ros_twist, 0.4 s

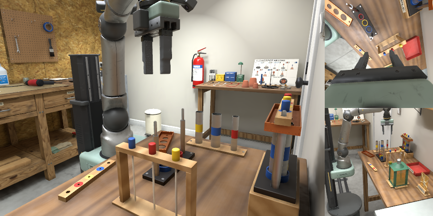R 432 -245 289, 3 -7 -100, 91 -42 6, 61. Camera 691 -622 312, -53 81 -24, 84 54 -2

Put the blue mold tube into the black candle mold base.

twist: {linear: {x: 0.028, y: 0.175, z: -0.080}, angular: {x: 0.19, y: -0.11, z: -1.14}}
gripper: {position: 0.056}
